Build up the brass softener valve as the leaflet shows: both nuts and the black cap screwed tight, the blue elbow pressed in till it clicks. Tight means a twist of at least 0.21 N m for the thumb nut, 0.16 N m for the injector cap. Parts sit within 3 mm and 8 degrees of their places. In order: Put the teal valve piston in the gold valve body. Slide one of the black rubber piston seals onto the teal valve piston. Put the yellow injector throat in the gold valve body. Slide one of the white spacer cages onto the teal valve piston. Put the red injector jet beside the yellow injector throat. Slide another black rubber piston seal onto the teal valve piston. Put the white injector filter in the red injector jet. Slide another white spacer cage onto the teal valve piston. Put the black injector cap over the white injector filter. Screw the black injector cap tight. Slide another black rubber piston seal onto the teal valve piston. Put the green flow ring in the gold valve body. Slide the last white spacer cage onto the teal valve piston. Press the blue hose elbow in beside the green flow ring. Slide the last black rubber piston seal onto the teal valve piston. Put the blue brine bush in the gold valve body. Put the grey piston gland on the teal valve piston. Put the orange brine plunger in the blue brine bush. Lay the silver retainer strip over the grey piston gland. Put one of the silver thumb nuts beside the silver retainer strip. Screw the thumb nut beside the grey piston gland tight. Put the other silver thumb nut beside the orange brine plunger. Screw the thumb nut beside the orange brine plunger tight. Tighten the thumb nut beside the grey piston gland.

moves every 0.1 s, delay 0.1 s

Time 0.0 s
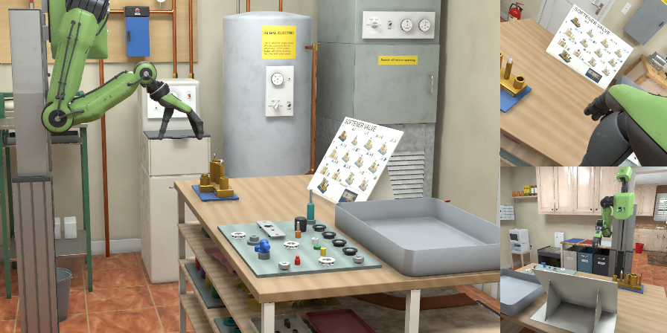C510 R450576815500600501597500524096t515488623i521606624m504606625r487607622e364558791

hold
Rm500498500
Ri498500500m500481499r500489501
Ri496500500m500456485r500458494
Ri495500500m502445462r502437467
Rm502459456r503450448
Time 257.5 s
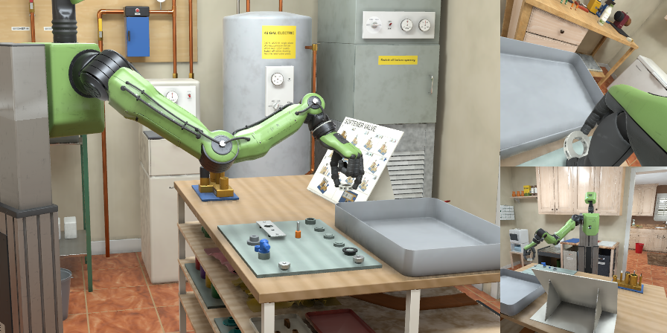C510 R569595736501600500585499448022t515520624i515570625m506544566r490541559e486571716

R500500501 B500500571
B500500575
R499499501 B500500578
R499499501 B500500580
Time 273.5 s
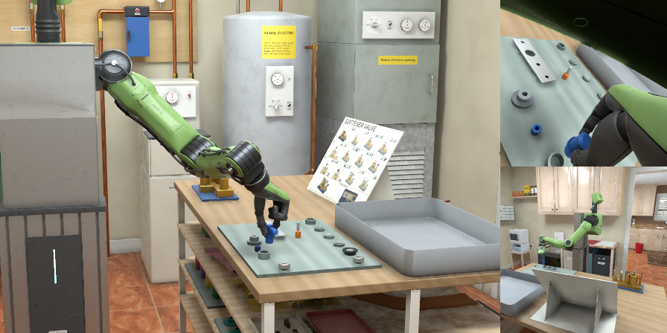C510 R519617701499600502574499567008t515530624i515563625m507544567r490541559e472579743

R539469521506497506500
R538469524504498506500
R536469527503498505500
R534468530502498505500
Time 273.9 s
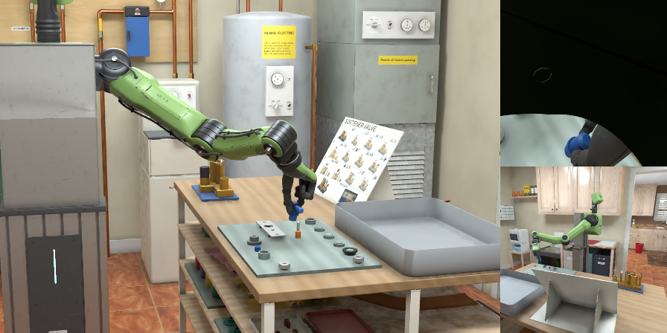C510 R537603711488599510570501571008t515530624i515563625m507544567r490541559e482563739

R532469533501498506500
R530470535499498506500
R527470537498498505500
R524471540498499505500
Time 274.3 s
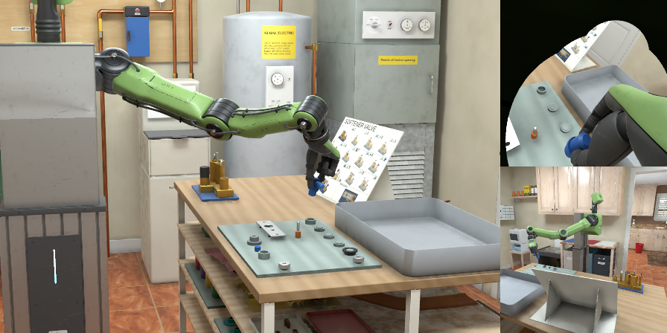C510 R550590725479597510567507574008t515530624i515563625m507544567r490541559e488549741

R522472542497500505500
R519473544496500505500
R516474546495500504500
R514475547494500504500
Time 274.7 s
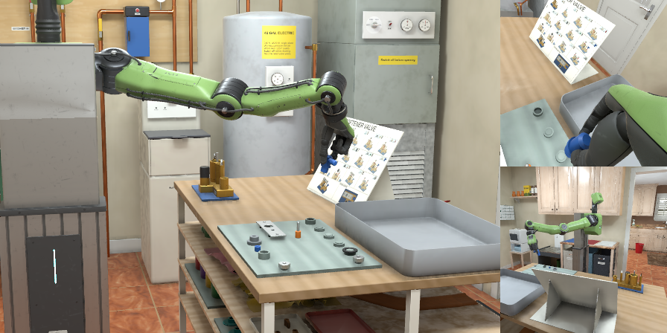C510 R558578744471596504566517573008t515530624i515563625m507544567r490541559e493536748

R511476548493500503500
R508477550493500503500
R506479551493501502500
R504480552493501501500
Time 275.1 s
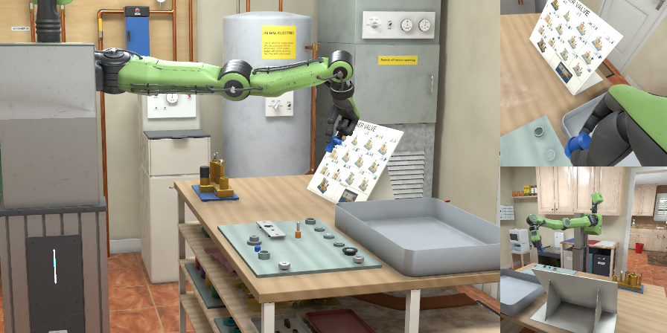C510 R563568764466594494565528571008t515530624i515563625m507544567r490541559e495525759

R501481552493502501500
R498483552493502500500
R496484553492502499500
R494485553492502498500
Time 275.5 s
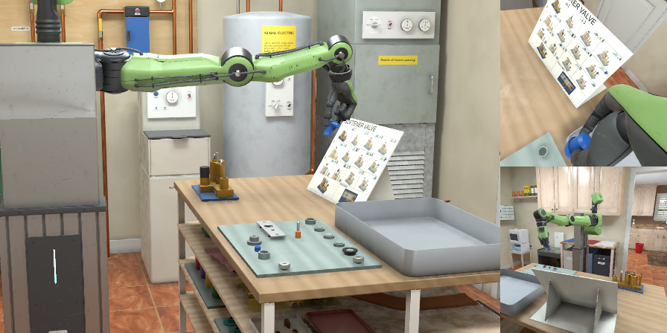C510 R563561786465592485566536566008t515530624i515563625m507544567r490541559e495518773

R491487553492502498500
R489491553493502498500
R486495553493502498500
R484498553493502498500
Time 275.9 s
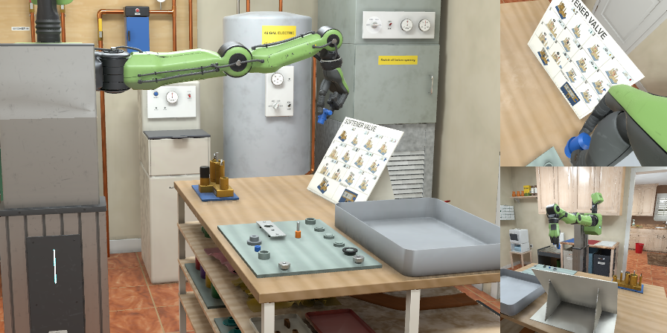C510 R559556809466591475569542559008t515530624i515563625m507544567r490541559e492516788

R482500553493502497500
R480502552493502496500
R478503550493502495500
R476504549494502495500
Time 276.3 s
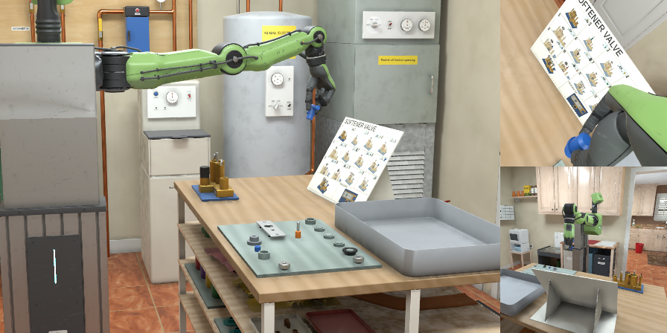C510 R551556831470589466573545552008t515530624i515563625m507544567r490541559e486518802

R474506548495502495500
R471508547496502495500
R469510545496502494500
R468511543497501493500
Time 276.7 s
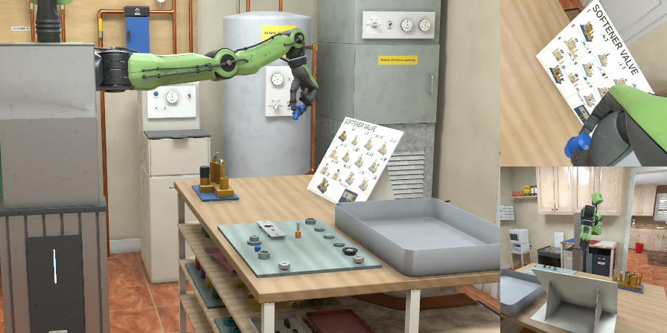C510 R540559851476588460578543546008t515530624i515563625m507544567r490541559e479524815

R466513541498501493500
R464515539499501494500
R463516537500501494500
R462517534501500493500
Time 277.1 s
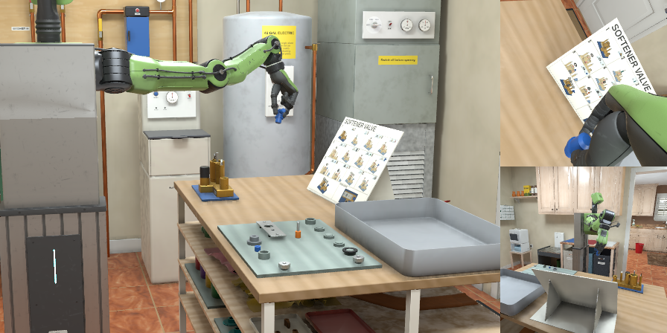C510 R526565869484589457582536544008t515530624i515563625m507544567r490541559e471535823

R460519531502500493500
R461519526502500494500
R468517520503500496500
R476513513502500498500
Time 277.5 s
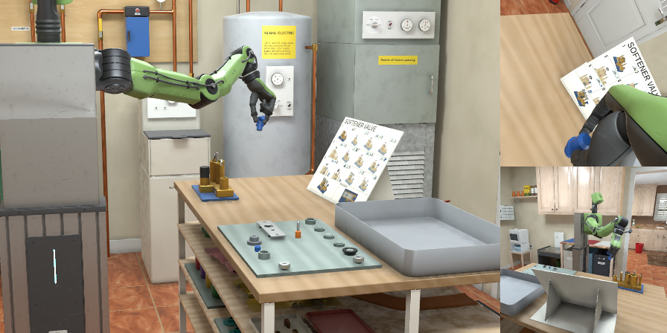C510 R510574881493591459585527545008t515530624i515563625m507544567r490541559e464547826

R487507506501500499500
hold
R500499500
hold
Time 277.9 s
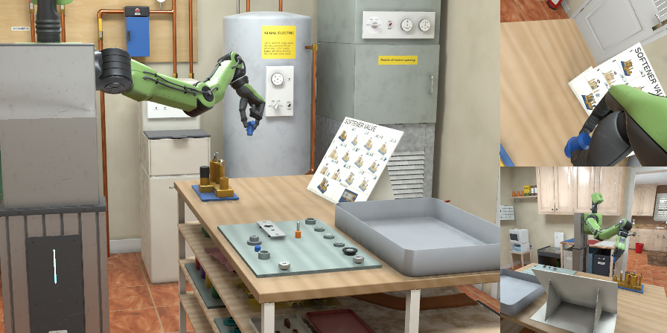C510 R505576884494592461586525545008t515530624i515563625m507544567r490541559e463549826

B500500499
B500500489
B500500472
R502500499 B500500455
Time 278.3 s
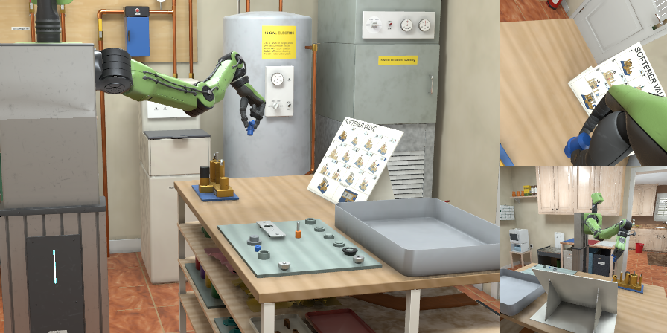C510 R508576881494592461587525543008t515530624i515563625m507544567r490541559e466549823

R503500498 B500500446
B500500448
B500500461
B500500481
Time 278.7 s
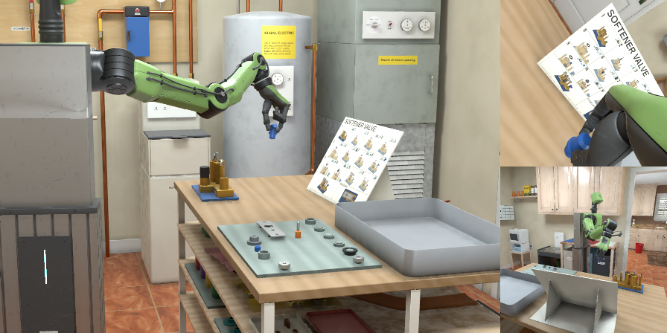C510 R529576859488592462592525530008t515530624i515563625m507544567r490541559e477548809

R497499502
R497500502
hold
hold
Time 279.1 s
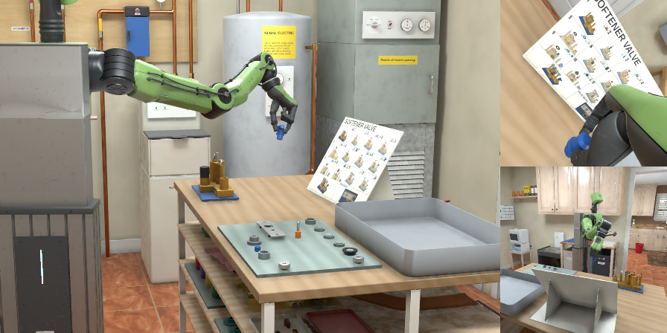C510 R530576857487592463593525528008t515530624i515563625m507544567r490541559e478549808

hold
R492504506501500499500
R483510513502499497500
R474516518503499496500
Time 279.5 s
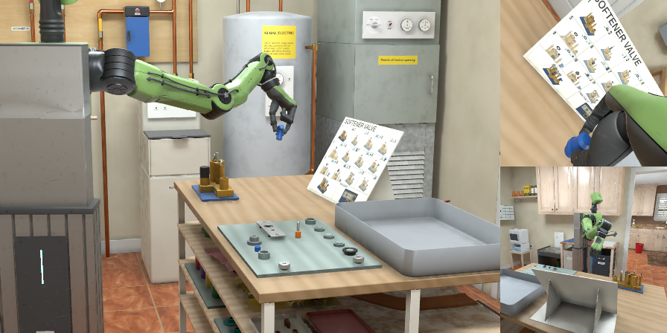C510 R529577858487592463593524528008t515530624i515563625m507544567r490541559e477549808

R468520519504499496500
R464522519505498496500
R463523518506498497500
R462524516508498497500
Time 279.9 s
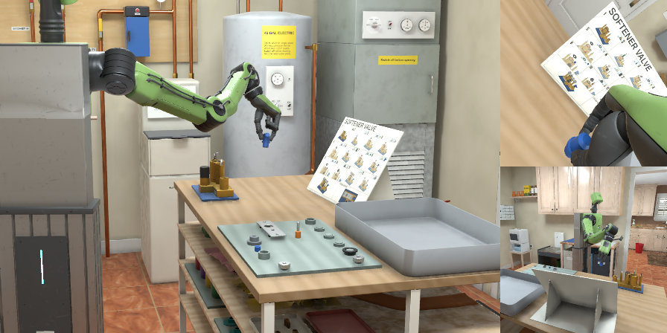C510 R515586867495595469593515533008t515530624i515563625m507544567r490541559e471563807

R461524514509498497500
R460524511509497498500
R460524509509496499500
R461524507510496500500
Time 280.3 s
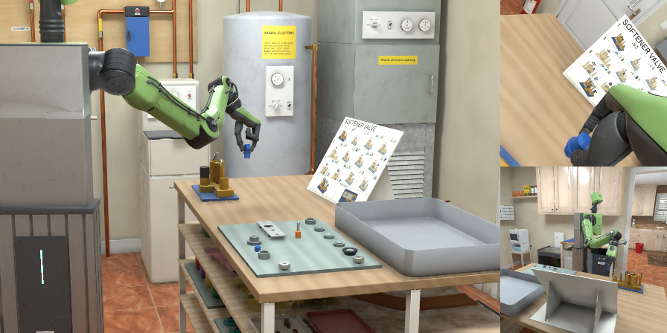C510 R498597872500598482592507538008t515530624i515563625m507544567r490541559e465575802

R463522505510497501500
R470517502509497501500
R477512501507498501500
R487507501
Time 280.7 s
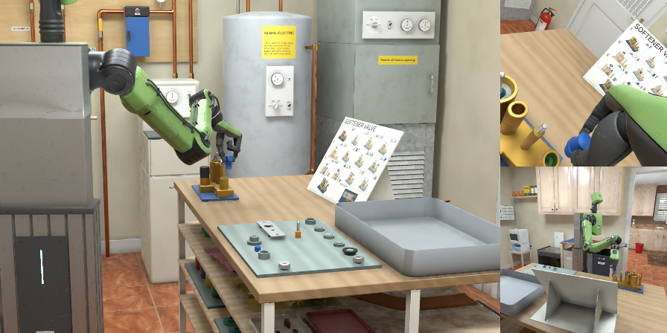C510 R485605874500600496590502543008t515530624i515563625m507544567r490541559e461584795

hold
R499501501500500500500
hold
hold
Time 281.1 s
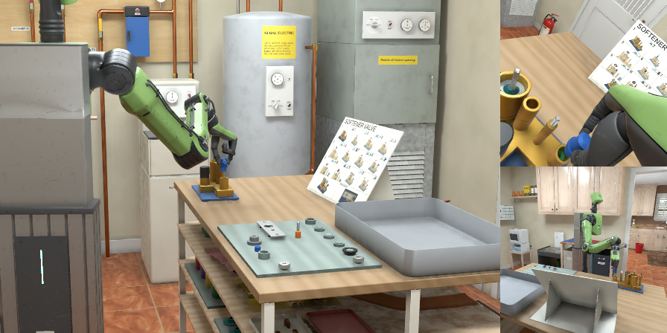C510 R482607875499600498590502543008t515530624i515563625m507544567r490541559e460585795

R500500501500498500500
R500502502500497499500
R500507501
R500511500500498500500
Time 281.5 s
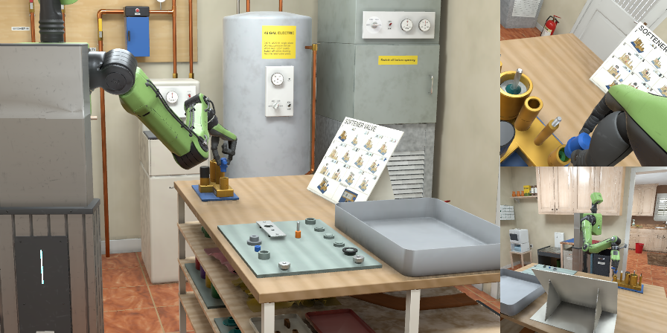C510 R482607875500600498589501546008t515530624i515563625m507544567r490541559e460585795

R500510500
R500507500
R500506500
R500506500
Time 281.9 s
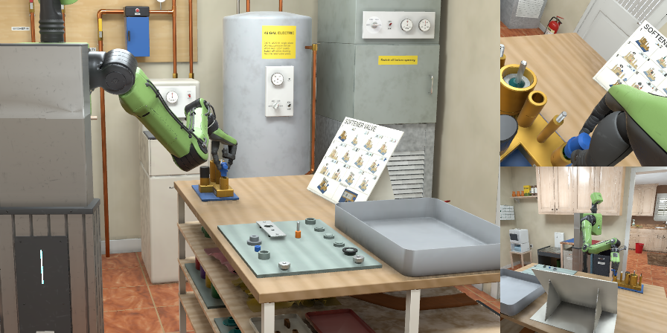C510 R483611875500600498588501547008t515530624i515563625m507544567r490541559e459586793

R500506500
R499506500
R499507499500499500500
R500506500
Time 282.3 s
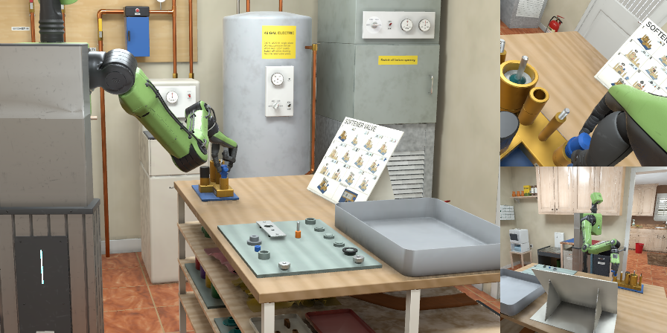C510 R482614875500600498588501547008t514530624i515563625m507544567r490541559e459587792

R500503500
hold
hold
hold
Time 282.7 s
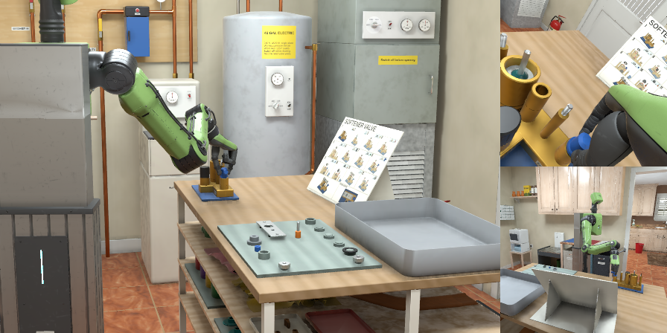C510 R483615875500600498588501548008t515530624i515563625m507544567r490541559e459587792

hold
hold
R500500501
hold
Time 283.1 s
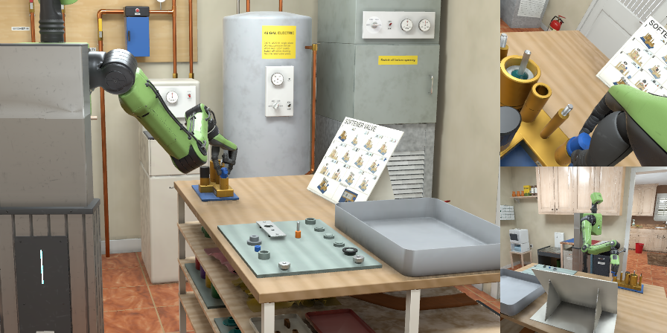C510 R483615875500600498588501548008t515530624i515563625m507544567r490541559e459587792

hold
hold
Rt503516495i503485495r500500501
R499500500501501500500t504530488i505471487
Rt507542478i509460477m500501499r500501499
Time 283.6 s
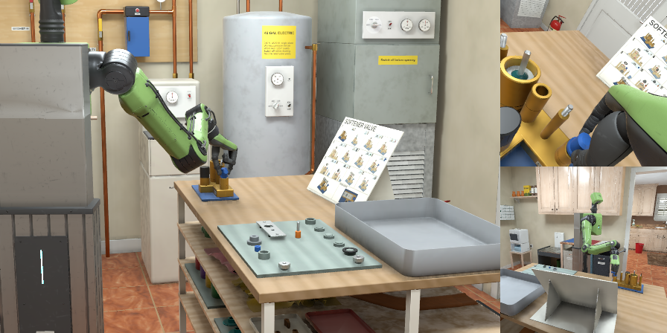C510 R483615875500600498588501547007t515531624i516562625m507544567r490541559e459587792

R500501500t507541478i508460476m500501498r500501498
R500502501t508541478i507459476m500500497
R501503501500500500500m500500497r500501498
R501504502i509459476
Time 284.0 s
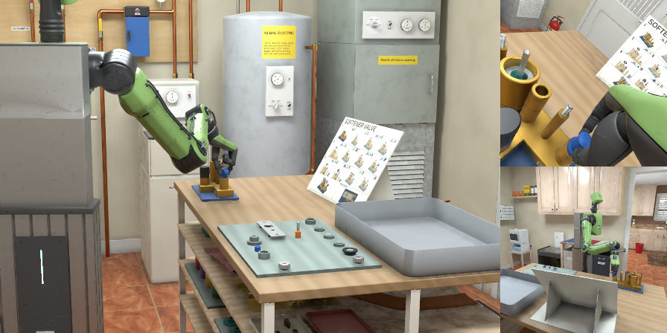C510 R483616875499600499588501547006t514533624i516562625m507544564r490542557e459587792

R502506502
R502507503500500500500
R502508503501500500500
R503510503
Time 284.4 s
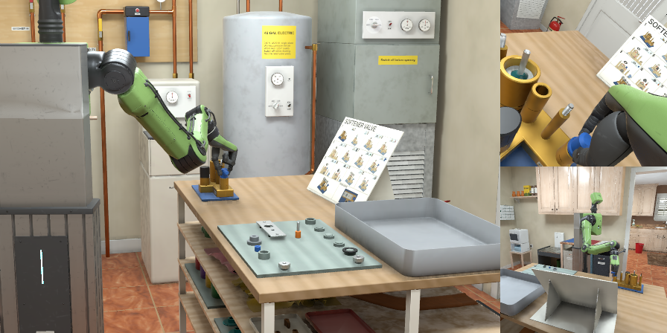C510 R483616875499600500588501547006t513532624i515561625m507545563r490543556e459587792

R504511504
R504513504
R504514504500500501500
R504514504
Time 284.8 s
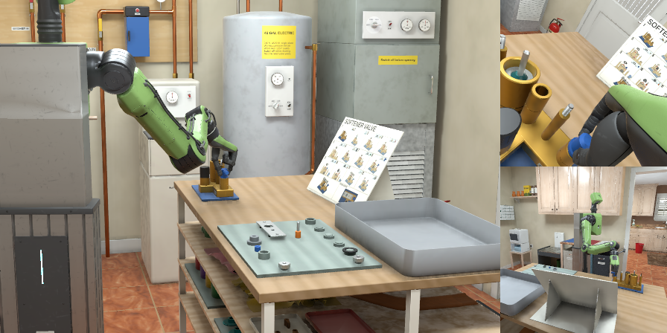C510 R483616875499600501588500547006t513531624i516561625m507545563r490543556e459587792

hold
hold
R505517504
R506519505
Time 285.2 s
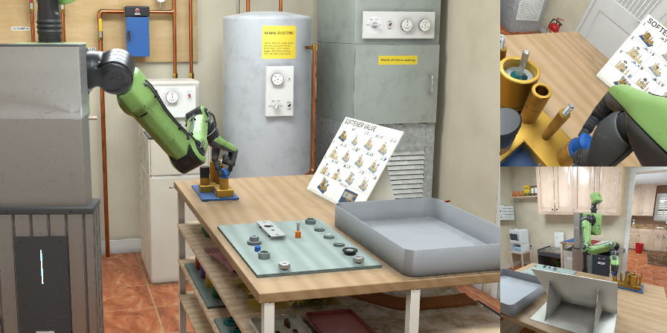C510 R483617875499600502588500547007t512531624i516560624m507545563r490543556e459587792

R506519505500499501500t508543477
R506519505
hold
hold
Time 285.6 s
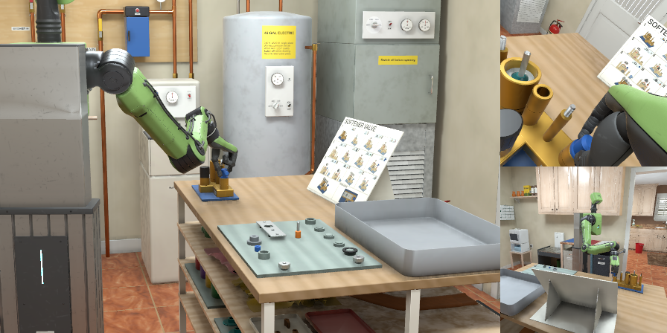C510 R483617876499600502588499547007t510529623i516558624m507544563r490543556e459587792

R504515503
R502511503498499500500
R501507502
R500503501498499500500
R500501500
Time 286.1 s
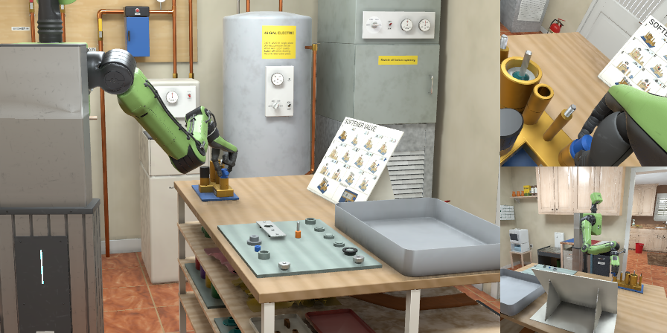C510 R483617876499600501588500547006t510530623i516559624m507544563r490543556e459587792

R499500499
R499498499499500500500
R499497500
R499497500
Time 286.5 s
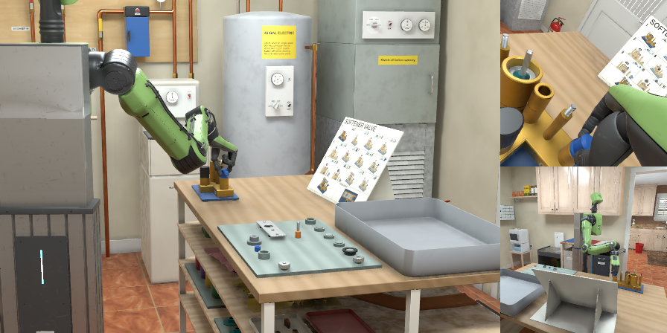C510 R482616876499600499588501548006t511531623i516560624m507544563r490543556e459587792

hold
hold
R499496500
R499495500
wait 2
R499498500
R499500500t506533486i506469484
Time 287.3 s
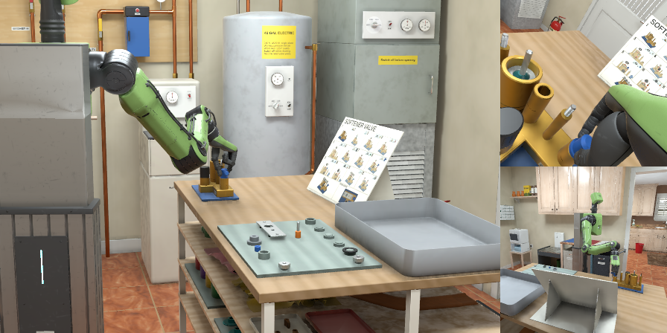C510 R483616876499600499588501548006t511531623i516559625m507544563r490543556e459587792

R499500499t502512497i502489496
Rt500499500i500501500
Rt500498500i500502500
Rt500497500i499503500
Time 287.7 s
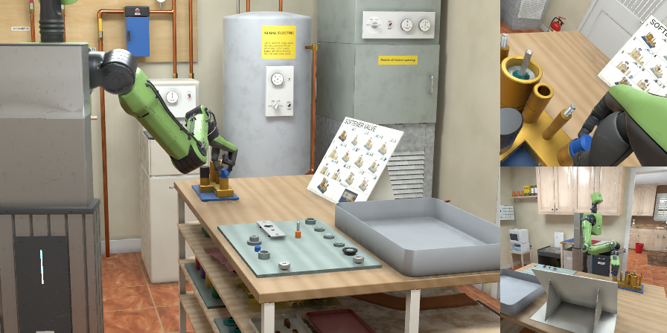C510 R483616876499600499588501548010t511528624i516562625m507545563r490543556e459587792

Rt500497500i500503500
Rt502495500i499507500m500501503r500498504
Rt503496500i499507500m500499506r500497506
Rt503498500i499504500m500500506r500498507
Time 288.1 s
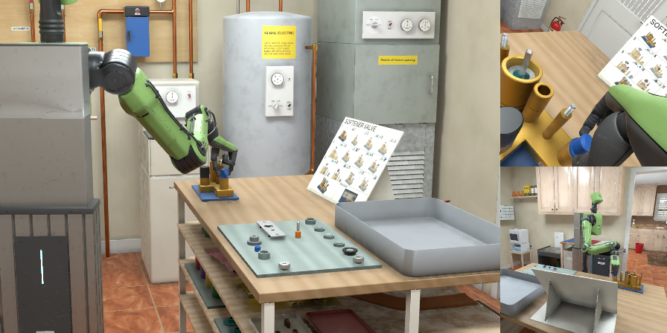C510 R482616875499600499588501548018t512524624i515569625m507545566r490541560e459587792

Rm500500506r500499505
Rt501501500m500500502r500500504
Rm500500502
Rm499500502
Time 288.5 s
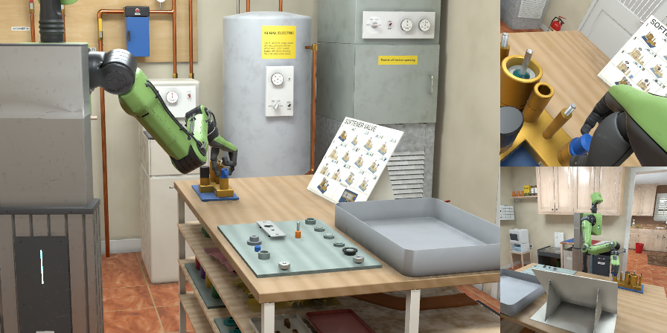C510 R482616875499600499588501548018t514524624i515570625m506544571r490540566e459587792

Rt501500501
Rm500500502
R500499500m500500502
R500493500500501500500
R501486501500502500500t500495500i500504501
R505477502500504500500t500489500i500510501m500500501
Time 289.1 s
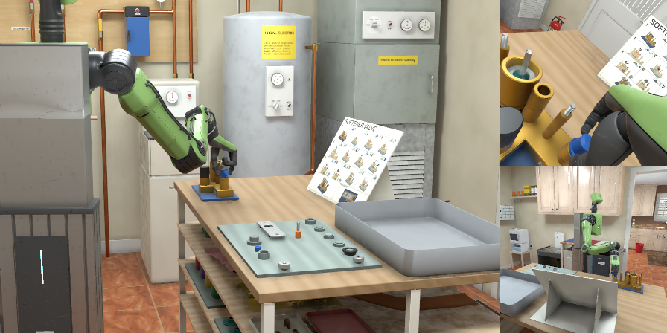C510 R482615875499600499588501547018t515524625i515570625m506544573r490540566e459587792

R512472502499506499500i500509500
R526477501498508499500
R537488500498510499500
R535500499498509499500i500501500
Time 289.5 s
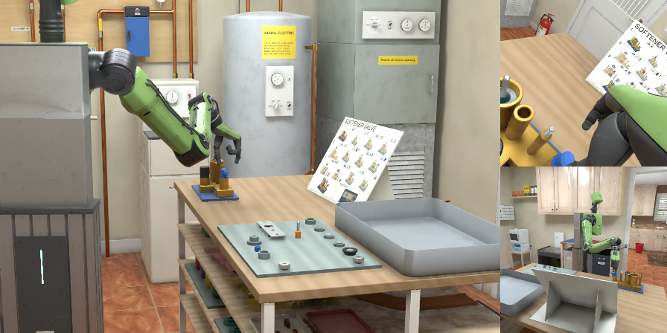C510 R490605876500600497593501538033t515513625i515580625m506544574r490540566e463580798

R527506498499506499500
R514505498
hold
R500500499
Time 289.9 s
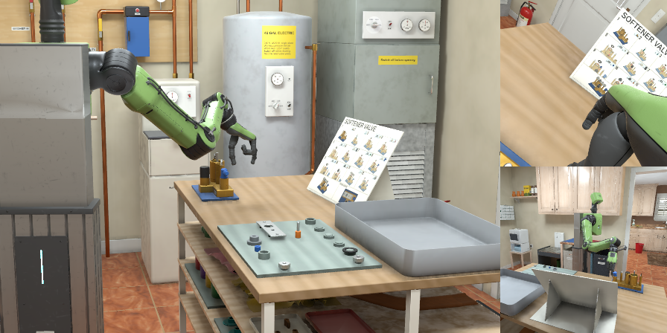C510 R500607876500600496595501531034t515513625i515580625m506544574r490540566e465578799

R500500499500500500500
B500500499
R500500500 B500500494
B500500485
